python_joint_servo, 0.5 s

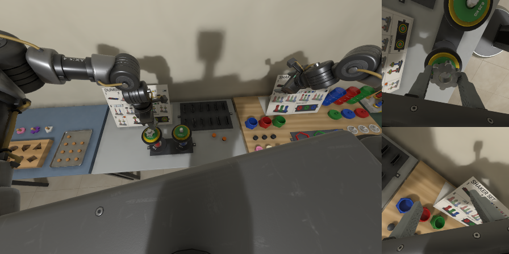R joints 79 89 -89 117 -50 -34 -114, 483 -585 404, 62 -24 -75, 44 -68 59, 84. L joints 94 12 -110 107 -70 -1 -89, 459 90 323, 0 0 -100, -100 4 0, 46. Torso joints 930. Base. Head -14 62. Camera 113 -17 861, 46 -11 -88, -24 -97 0
right.servo_j([1.383, 1.561, -1.552, 2.048, -0.868, -0.593, -1.992])
right.gripper.move(0.084)
left.servo_j([1.646, 0.214, -1.919, 1.866, -1.230, -0.023, -1.548])
left.gripper.move(0.046)
torso.move(0.930)
base.move(0.000, 0.000, 0.000)
head.move(-0.241, 1.080)

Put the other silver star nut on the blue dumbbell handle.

right.servo_j([1.384, 1.554, -1.550, 2.050, -0.876, -0.599, -1.984])
left.servo_j([1.646, 0.220, -1.920, 1.866, -1.227, -0.023, -1.554])
left.gripper.move(0.036)
base.move(-0.005, 0.000, -0.170)
head.move(-0.240, 1.080)
